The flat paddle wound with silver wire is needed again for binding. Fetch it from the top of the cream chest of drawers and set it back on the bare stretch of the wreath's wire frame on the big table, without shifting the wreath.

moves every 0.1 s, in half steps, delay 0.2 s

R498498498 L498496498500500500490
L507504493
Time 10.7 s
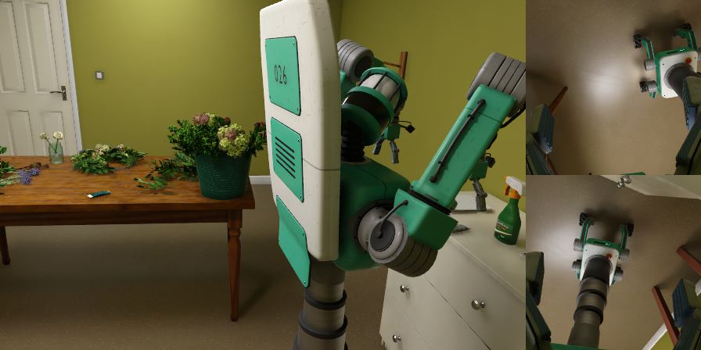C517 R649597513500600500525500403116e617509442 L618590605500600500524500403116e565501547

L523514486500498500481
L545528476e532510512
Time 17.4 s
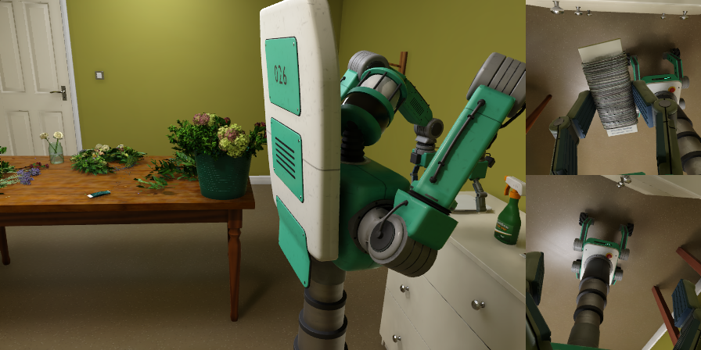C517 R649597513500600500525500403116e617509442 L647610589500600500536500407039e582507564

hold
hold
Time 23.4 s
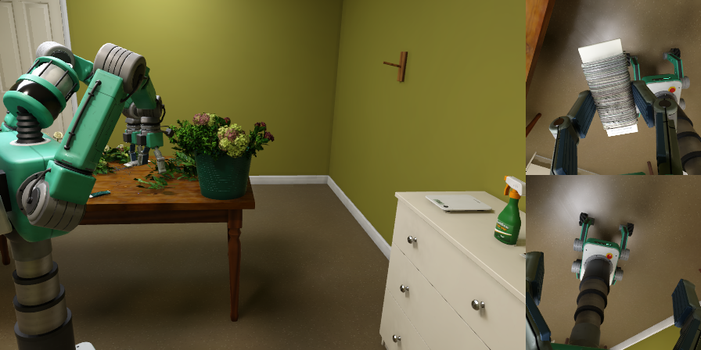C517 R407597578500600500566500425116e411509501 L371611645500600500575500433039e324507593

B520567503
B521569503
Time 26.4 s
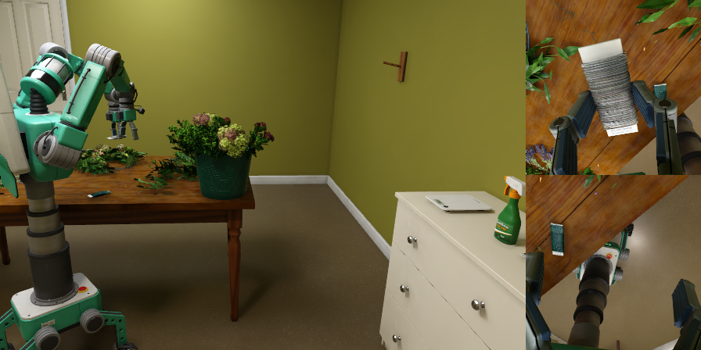C517 R346597698500600500569500428116e354509620 L308611763500600500577500436039e264507709

L486510532500484500500
L480518551500474500500
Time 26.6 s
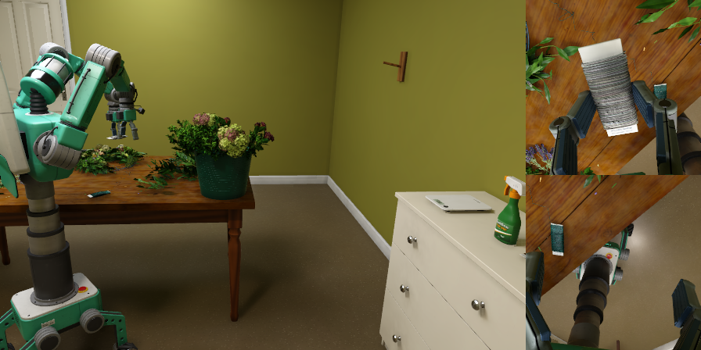C517 R347597698500600500569500428116e354509620 L308611764500600500577500437039e264507709

L479522559502468500500
L477522559502464500500
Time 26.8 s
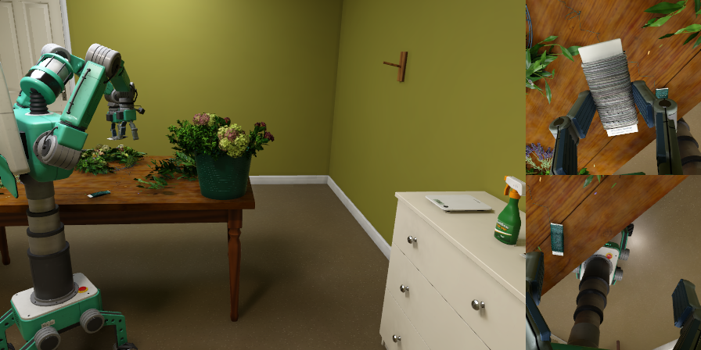C517 R347597698500600500569500428116e354509620 L306612768500600500582500442039e265508711

L477520557502462500500
L480518553502462500500
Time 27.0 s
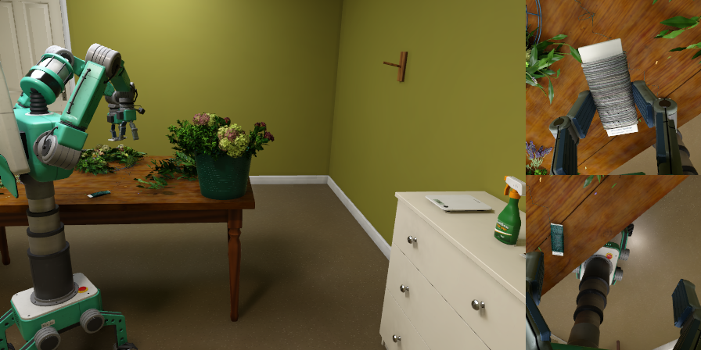C517 R347597698500600500569500428116e354509620 L304615775500600500588500453039e266510715

L481520549500462500500
L483520548500462498500
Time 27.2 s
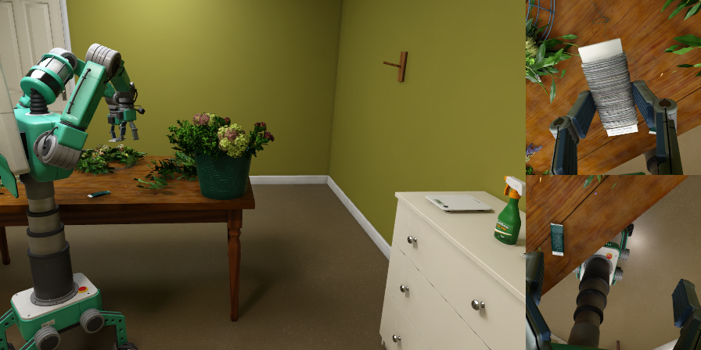C517 R347597698500600500569500428116e354509620 L302618781500600500594500466039e268513719

L483520546502462498500
L484520544502462500500
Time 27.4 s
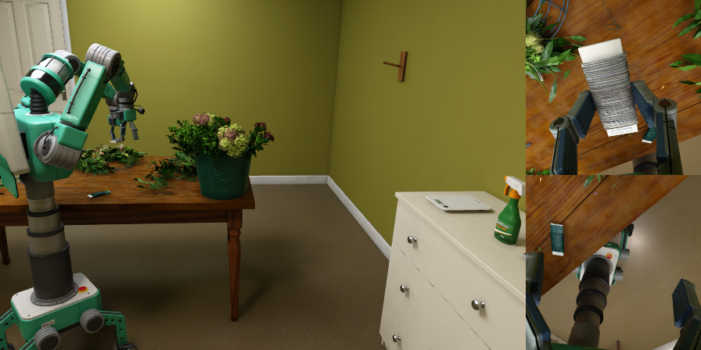C517 R347597698500600500569500428116e354509620 L300620786500600499598500480039e269516723

L484522542502462500500
L486524542502462500500
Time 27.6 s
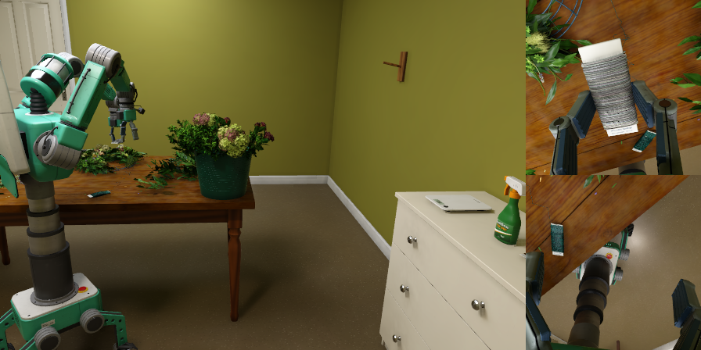C517 R347597698500600500569500428116e355509620 L298623792500600500600500493039e270518727

L484526540500462500500
L484528540500462500500
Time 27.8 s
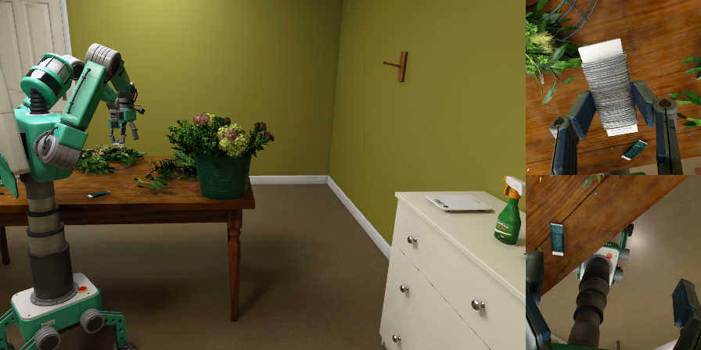C517 R347597698500600500569500428116e355509620 L296626796500600500600500507039e272521730

L487532538502462500500
L489536539502462500500
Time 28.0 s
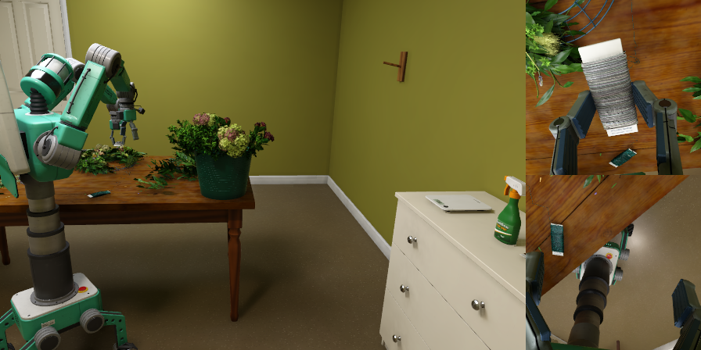C517 R347597698500600500569500428116e355509620 L295629801500600499598500521039e274525733

L489538537502462500500
L489542537500462500500
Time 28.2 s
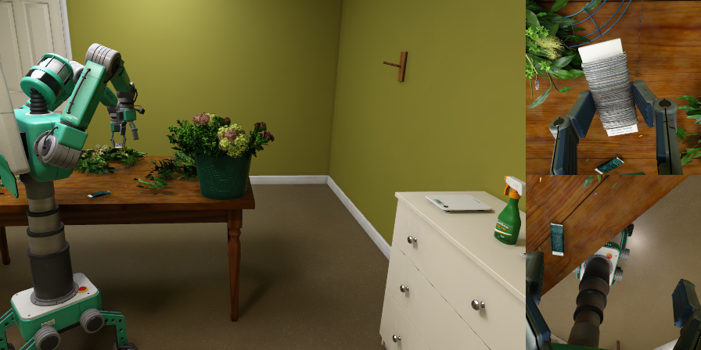C517 R347597698500600500569500428116e355509620 L294633805500600500594500535039e275529737

L489548535500464498500
L492554531502464498500
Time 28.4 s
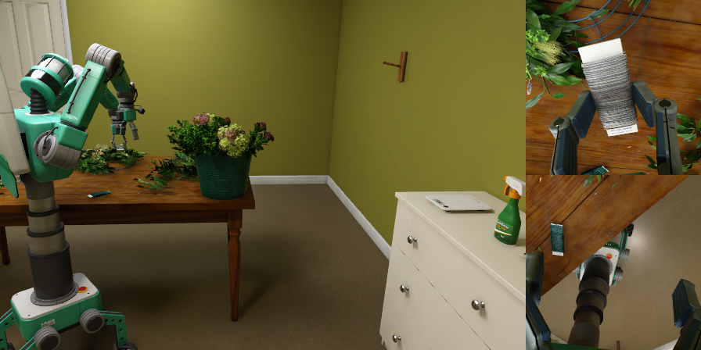C517 R347597698500600500569500428116e355509620 L292638810499600500588501547039e276533740

L495558528502466500500
L496550522502472500500
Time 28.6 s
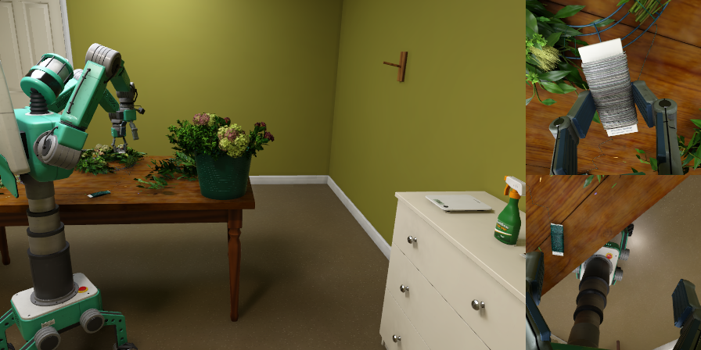C517 R347597698500600500569500428116e355509620 L291644814500600499581500559039e277538744

L497538516502480500500
L497518507502490500500
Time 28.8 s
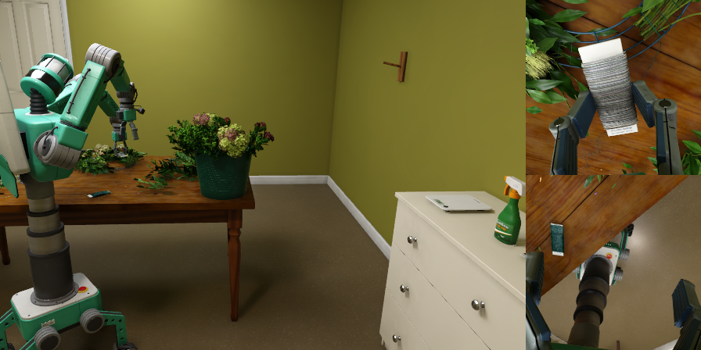C517 R347597698500600500569500428116e355509620 L291650817500600499573501568039e278544748

hold
hold
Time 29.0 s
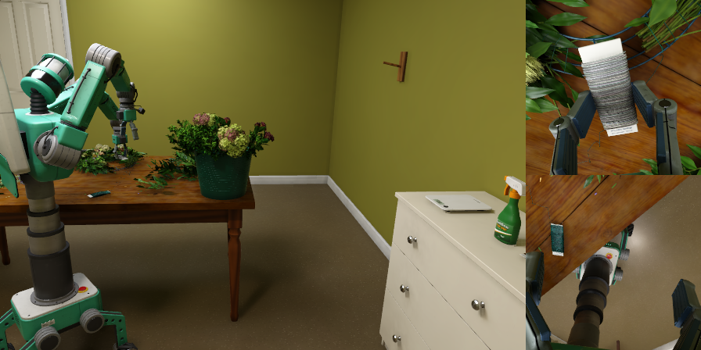C517 R347597698500600500569500428116e355509620 L291654818500600500569500573039e279548750

L501494496
L500498498
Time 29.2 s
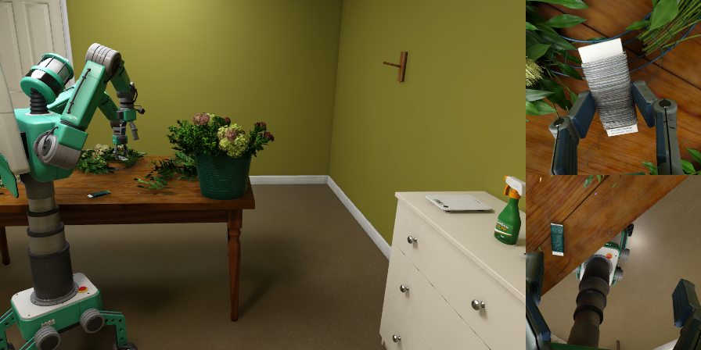C517 R347597698500600500569500428116e355509620 L290655819499600500568500573039e279549750

L493512505
L488526512500498498500
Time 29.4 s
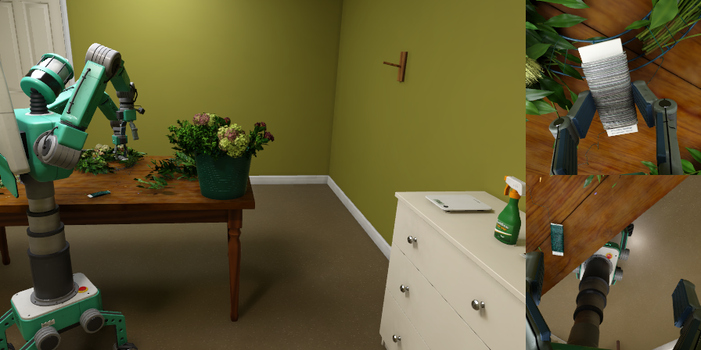C517 R347597698500600500569500428116e355509620 L291655819500600500569500573039e279549750

L483540515
L485544513
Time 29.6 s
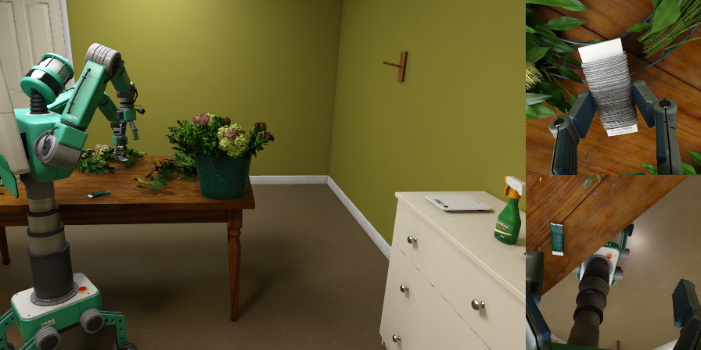C517 R347597698500600500569500428116e355509620 L290657819499600500568500573039e279550751

L488536508
L495524503
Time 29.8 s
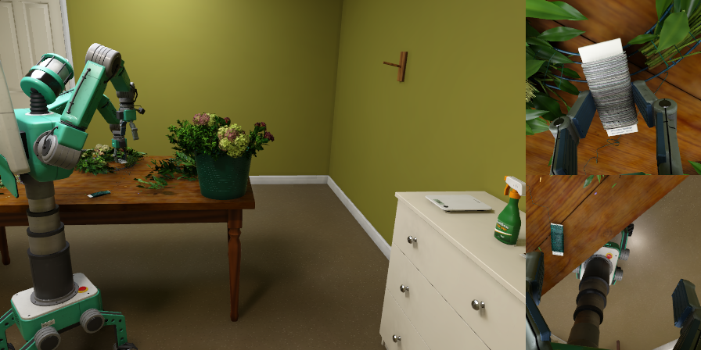C517 R347597698500600500569500428116e355509620 L288662821500600500568500573039e278554754

L498516498
L501512496
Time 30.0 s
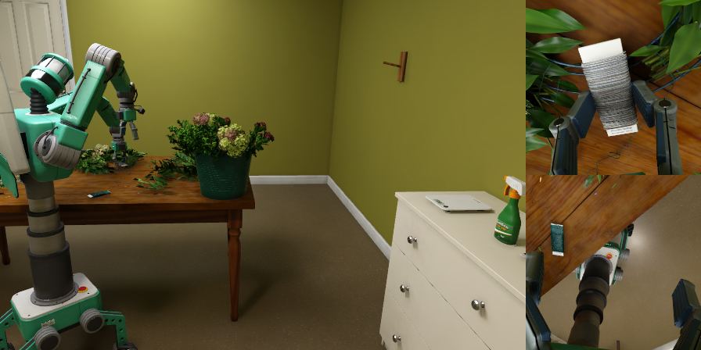C517 R347597698500600500569500428116e355509620 L287666823500600500568500573039e277557756

L501504496
hold
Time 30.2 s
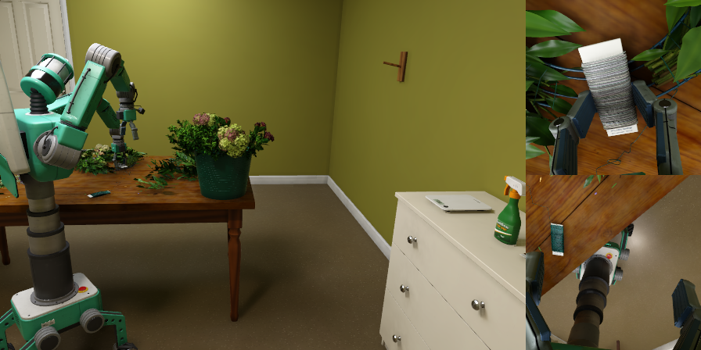C517 R347597698500600500569500428116e355509620 L287668822500600500568500573039e277559757

L498496498500500500500
hold
L500498498500500500515
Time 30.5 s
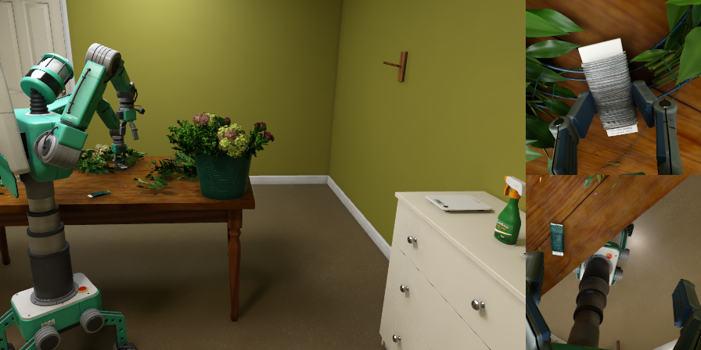C517 R347597698500600500569500428116e355509620 L287668822500600500568500573039e277559757

hold
hold
hold
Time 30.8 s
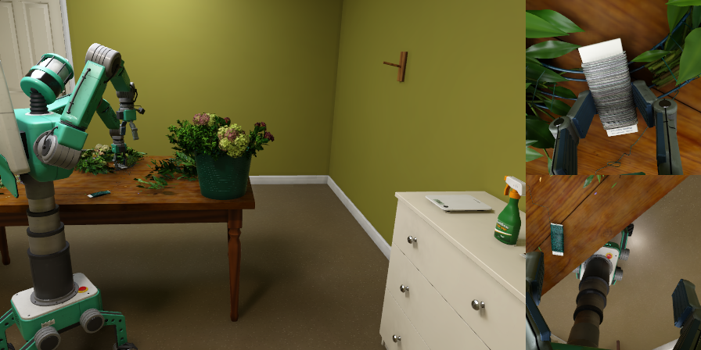C517 R347597698500600500569500428116e355509620 L287668823500600500568500573039e277559757

L499492496
L499478496
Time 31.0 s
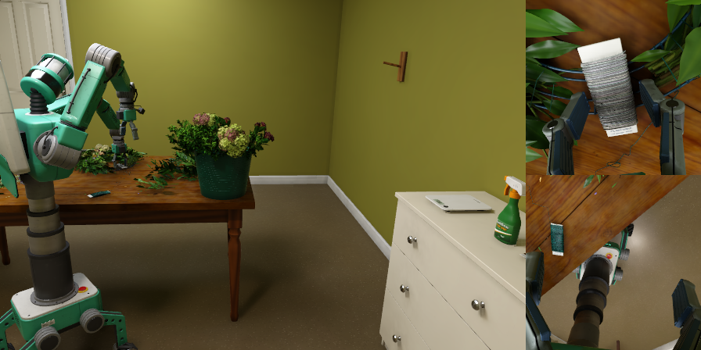C517 R347597698500600500569500428116e355509620 L287669823500600500568500573054e277560757

L500458498500500500540
L500434498500500500540e503472484
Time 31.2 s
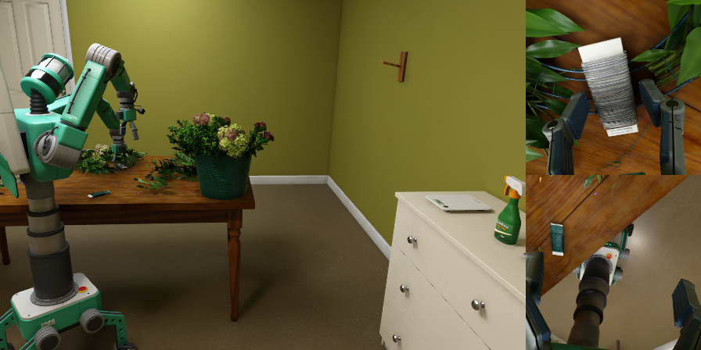C517 R347597698500600500569500428116e355509620 L287668822500600500568500573054e277559757

L501418496500500500540
L502406488500500500524
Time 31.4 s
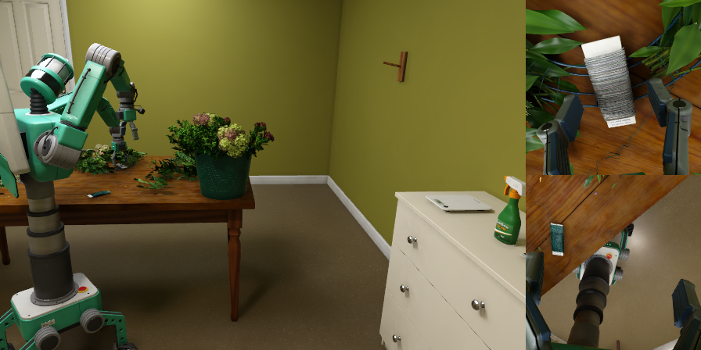C517 R347597698500600500569500428116e355509620 L287663823500600500568500573079e277557756

L506404481
L510410467
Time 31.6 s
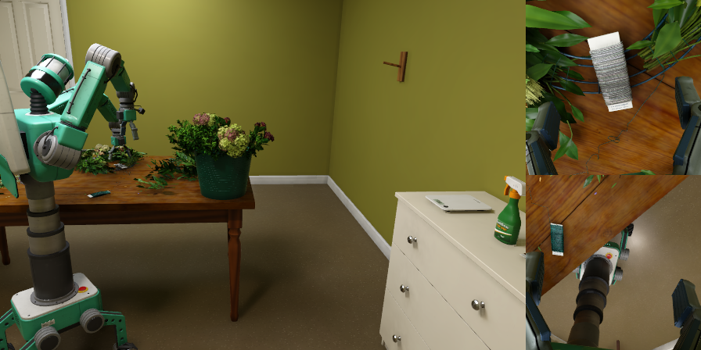C517 R347597698500600500569500428116e355509620 L287655822501600500568500573111e277552754

L515418452
L519430443
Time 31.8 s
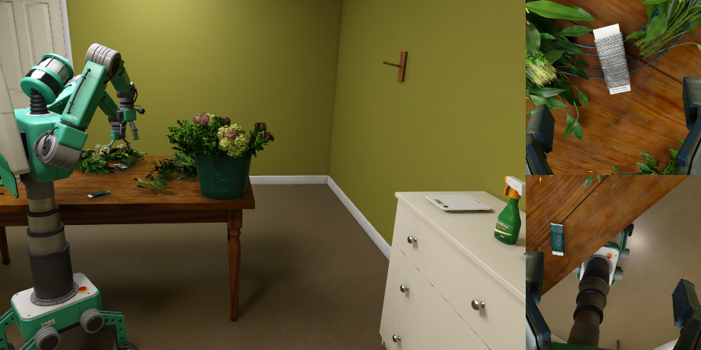C517 R347597698500600500569500428116e355509620 L288645820501600500568499573116e277545750

L522442439
L518458446
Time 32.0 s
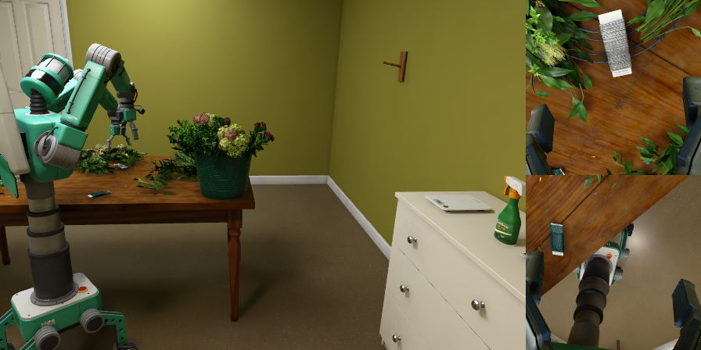C517 R347597698500600500569500428116e355509620 L290637815501600500568499573116e277539744

L514470460
L506484479
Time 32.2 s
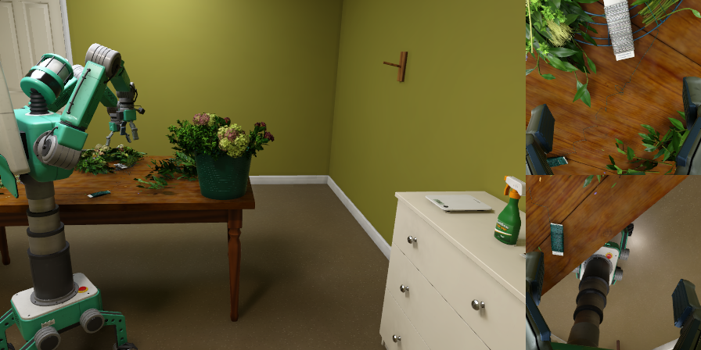C517 R347597698500600500569500428116e355509620 L292632809501600500568499573116e278533738

L501494492
hold
